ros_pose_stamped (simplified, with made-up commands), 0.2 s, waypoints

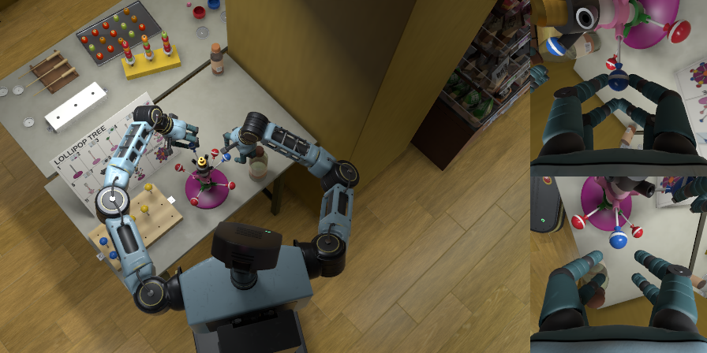R 519 -81 234, 17 22 -96, 90 36 24, 40, tips 18 -28 131, 19 28 131, -19 27 131, -19 -28 131. L 597 54 207, -7 -51 -86, 30 81 -50, 20, tips 19 18 130, 19 -19 130, -19 -5 126, -19 5 126. Base. Camera -233 55 1897, 36 -11 -93, -24 -97 3
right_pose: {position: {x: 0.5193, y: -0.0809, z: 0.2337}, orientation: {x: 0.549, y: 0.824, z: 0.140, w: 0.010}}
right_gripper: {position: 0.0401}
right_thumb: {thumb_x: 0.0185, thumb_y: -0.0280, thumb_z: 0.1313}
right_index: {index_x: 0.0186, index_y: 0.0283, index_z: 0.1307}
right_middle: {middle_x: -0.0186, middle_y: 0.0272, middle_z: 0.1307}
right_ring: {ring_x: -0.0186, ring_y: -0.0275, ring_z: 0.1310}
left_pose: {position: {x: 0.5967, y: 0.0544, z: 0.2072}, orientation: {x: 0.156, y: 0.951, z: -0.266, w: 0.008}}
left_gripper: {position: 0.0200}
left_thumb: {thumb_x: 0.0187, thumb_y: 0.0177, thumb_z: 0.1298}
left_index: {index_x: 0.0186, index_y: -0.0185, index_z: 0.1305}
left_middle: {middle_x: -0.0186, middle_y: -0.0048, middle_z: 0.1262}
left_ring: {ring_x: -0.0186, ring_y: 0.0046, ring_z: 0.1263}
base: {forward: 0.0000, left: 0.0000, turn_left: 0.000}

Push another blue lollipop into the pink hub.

right_pose: {position: {x: 0.5191, y: -0.0810, z: 0.2340}, orientation: {x: 0.549, y: 0.824, z: 0.140, w: 0.011}}
right_gripper: {position: 0.0403}
right_thumb: {thumb_x: 0.0181, thumb_y: -0.0289, thumb_z: 0.1307}
right_index: {index_x: 0.0186, index_y: 0.0281, index_z: 0.1307}
right_middle: {middle_x: -0.0186, middle_y: 0.0267, middle_z: 0.1310}
right_ring: {ring_x: -0.0186, ring_y: -0.0273, ring_z: 0.1311}
left_pose: {position: {x: 0.5894, y: 0.0528, z: 0.1999}, orientation: {x: 0.157, y: 0.951, z: -0.266, w: 0.007}}
left_gripper: {position: 0.0054}
left_thumb: {thumb_x: 0.0188, thumb_y: -0.0115, thumb_z: 0.1147}
left_index: {index_x: 0.0186, index_y: 0.0264, index_z: 0.0975}
left_middle: {middle_x: -0.0186, middle_y: 0.0254, middle_z: 0.1029}
left_ring: {ring_x: -0.0186, ring_y: -0.0254, ring_z: 0.1029}
base: {forward: -0.0001, left: 0.0002, turn_left: 0.000}
